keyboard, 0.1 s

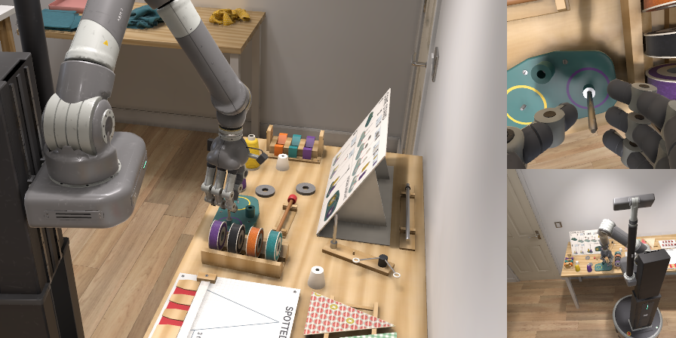R -55 907 1398, -3 100 -5, -49 -6 -87, 29, tips 0 -27 176, 30 24 178, 0 25 178, -30 24 178. Base. Camera 1010, 1 51 86, 100 -1 0

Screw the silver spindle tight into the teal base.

> a1 f5 w1 q12 x1
